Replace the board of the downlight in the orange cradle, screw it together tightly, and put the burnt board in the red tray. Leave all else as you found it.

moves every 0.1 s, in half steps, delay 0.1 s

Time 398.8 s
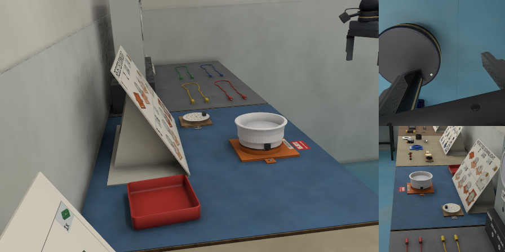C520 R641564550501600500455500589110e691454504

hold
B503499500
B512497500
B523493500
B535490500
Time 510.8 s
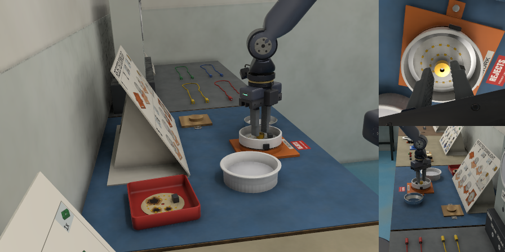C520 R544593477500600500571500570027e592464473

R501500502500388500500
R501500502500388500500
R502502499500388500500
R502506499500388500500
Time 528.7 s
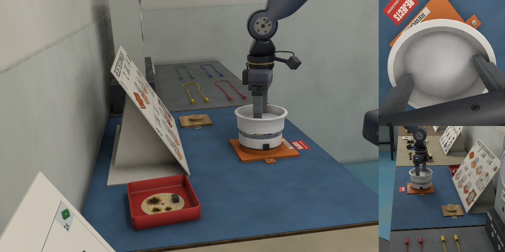C520 R544582477500600500470500405088e600459472

hold
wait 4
R500508500
R500518500
R500520500
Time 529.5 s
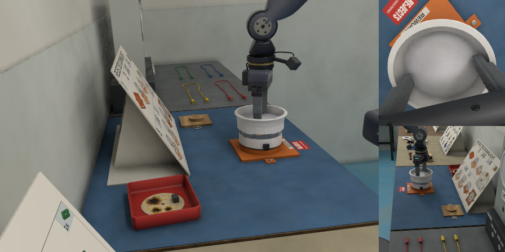C520 R544582477500600500470500405088e599459472

R501516502
R503512500
R502510499
R502510499
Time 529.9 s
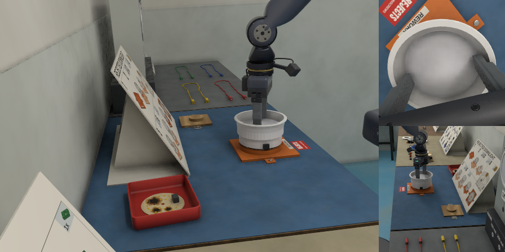C520 R544586477500600500470500405088e597461472

hold
hold
R502498499
R503490500
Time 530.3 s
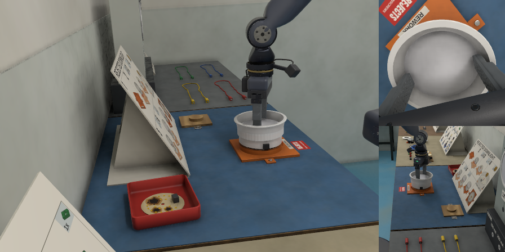C520 R544586477501600501470501405088e596461472

R503478500
R502472499
R500482500
hold
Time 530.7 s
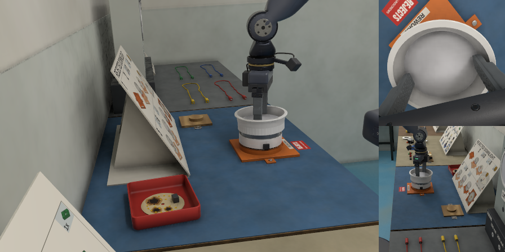C520 R544582477500600500470500405088e599459472

hold
R500498500
R500500500
R500508500
R500518500
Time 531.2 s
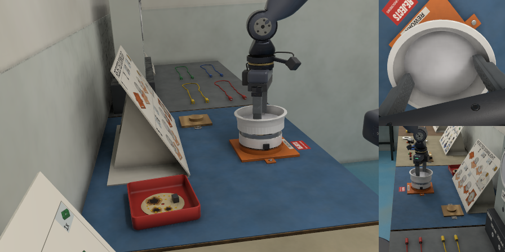C520 R544582477500600500470500405088e599459472

R500520500
R500518500
R503514500
R503510500
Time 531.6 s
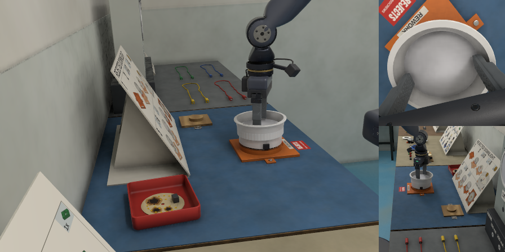C520 R544586477500600500470500405088e596461472

hold
R500506500
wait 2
R500506500500550500500
R500506500500600500500
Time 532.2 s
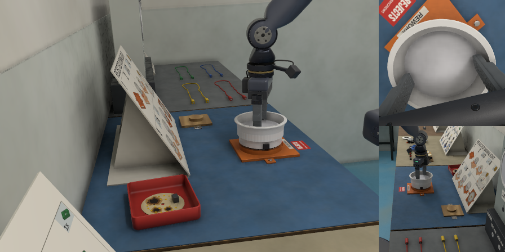C520 R544587477500600500470500405088e596461472

R500506500500618500500
R500506500500620500500
R500506500500620500500
R500506500498622501500
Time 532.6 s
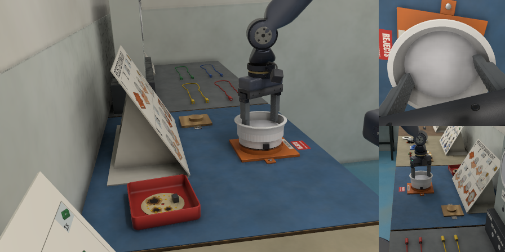C520 R544587477500600501410500456088e596461472

R500506500498620501500
R499506498497620500500
R499506498498620501500
R499506498500620500500
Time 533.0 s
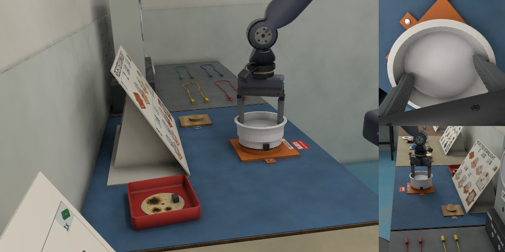C520 R544587477500600500410500543088e596461472

R499506498500622500500
R499506498498622501500
R497506500498620501500
R497506500498622501500
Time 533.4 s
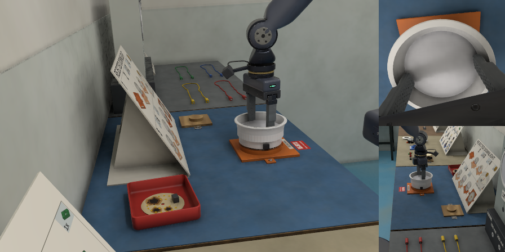C520 R544587477501600501477500597088e596461472

R498506501498620501500
R498506501498620501500
R498506501498620501500
R498506501500622500500
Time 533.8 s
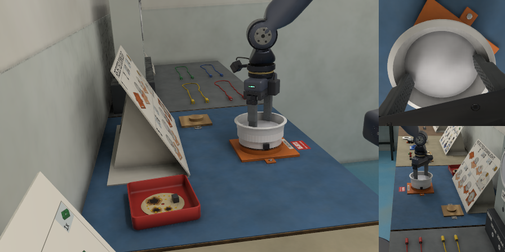C520 R544587477501600500562499579088e596461472

R498506501500622500500
R498506501498618501500
R498506501498620501500
R498506501500622500500
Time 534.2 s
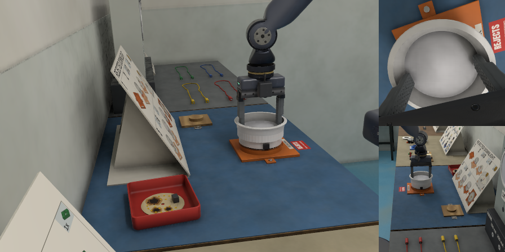C520 R544587477501600500600499501088e595461472

R500506500500620500500
R500506500500620500500
R500506500500622500500
R500506500500612500500
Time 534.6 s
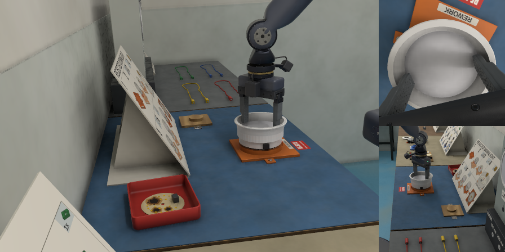C520 R544587477500600500563500422088e595461472

R500506500500570500500
R500504500500526500500
hold
hold
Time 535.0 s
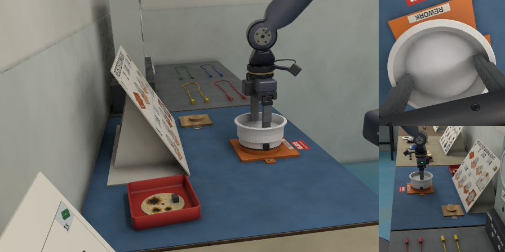C520 R544587477500600500514500401088e595461472

R500504500500500500490
hold
hold
hold
R501500502500474500500
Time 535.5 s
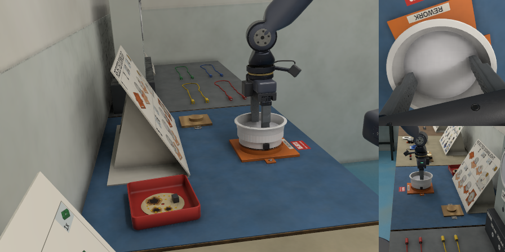C520 R544588477500600500514500401078e595462472

R501498502500426500500
R501498502500392500500
R502498499500384500500
R502498499500382500500
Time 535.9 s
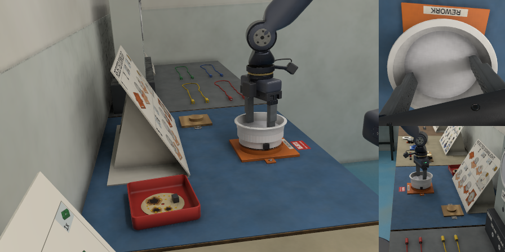C520 R544588477501600500557500418078e595462472

R502498499498380501500
R501498502498382501500
R501498502500382500500
R501498502501382502500
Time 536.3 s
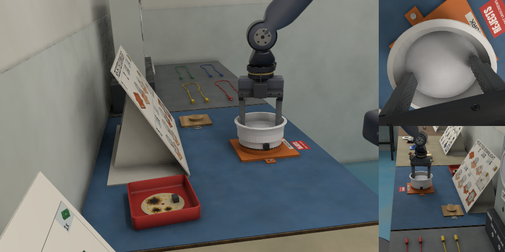C520 R544588477500600500600500493078e595462472

R502498499500382500500
R502498499500382500500
R500500500500382500500
R501500502500408500500
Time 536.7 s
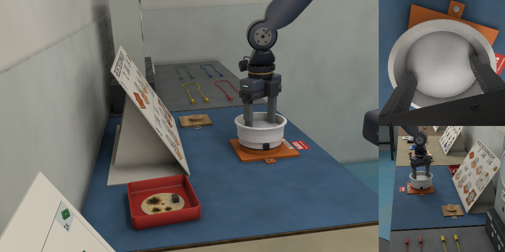C520 R544587477500600500569500573078e596461472

R501498502500456500500
hold
R503500500500500500500
hold
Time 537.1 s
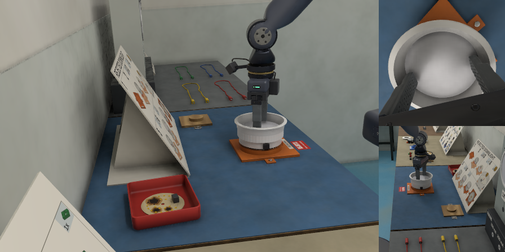C520 R544587477500600500533500594078e596461472

R500500500500500500514
hold
hold
hold
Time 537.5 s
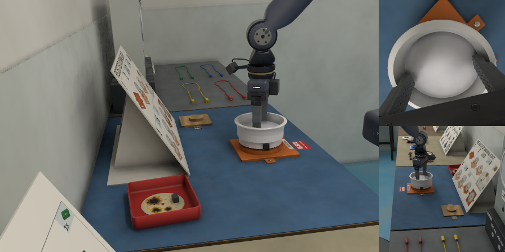C520 R544588477500600500533500594088e595461472

R500498500500524500500
R500498500500568500500
R502498499500600500500
R503498500500608500500
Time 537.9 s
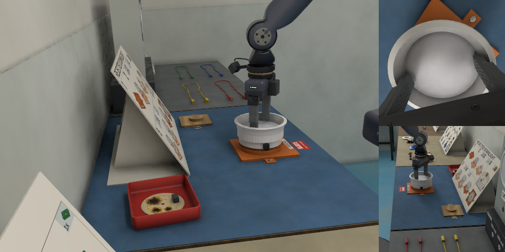C520 R544588477501600500554500584088e595461472

R501500502500610500500
R501500502500610500500
R500500500500610500500
R502500499500610500500
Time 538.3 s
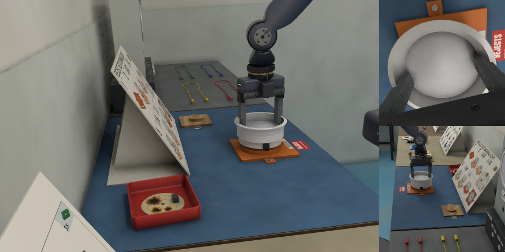C520 R544588477500600500598499517088e595461472

R502500499500610500500
R502500499500610500500
R500498500500598500500
R500498500500574500500
